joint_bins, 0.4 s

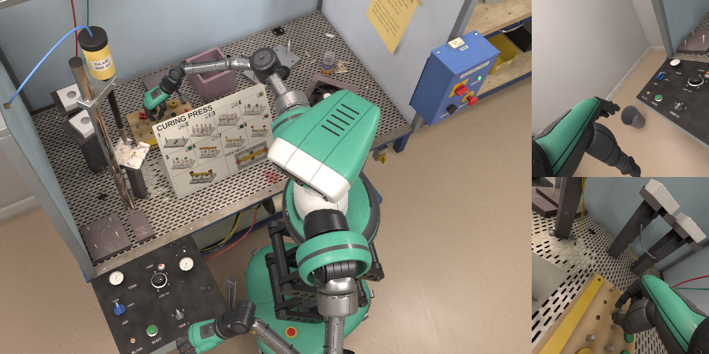R joints 78 84 -91 69 127 -39 -50, 499 -580 83, 5 1 -100, 97 25 5, 0, tips 15 36 124, 16 56 125, 7 45 65, -10 41 59, -21 41 53. L joints 12 55 18 137 56 -99 29, 410 314 254, 0 0 -100, -100 0 0, 96, tips 15 12 123, 21 -106 124, 4 -106 125, -13 -107 122, -28 -104 102. Torso joints 244. Base. Camera 366 724 1758, -12 -50 -86, -99 17 4

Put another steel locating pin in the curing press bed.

146 181 127 164 106 119 161 1 129 132 127 129 124 127 128 128 126 128 129 126 127 129 127 128 128 127 128 128 128 128 255 128 128 128 128 128 128 128 128 128 128 128 128 128 128 128 128 128 128 128
